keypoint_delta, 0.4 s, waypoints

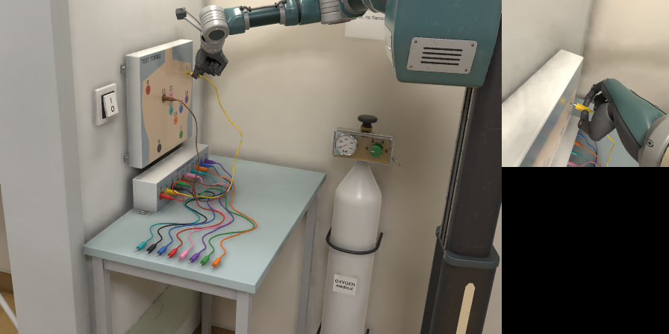R -137 358 1629, -38 92 13, 34 0 94, 0, tips 17 35 106, 20 56 108, 6 45 63, -10 43 56, -22 42 51. Base. Camera 656, 2 36 93, 100 -4 0

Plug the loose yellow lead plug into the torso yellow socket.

R497499500497499496500499504t501511495i500489494m500500500r500500500l500500500 B500500500
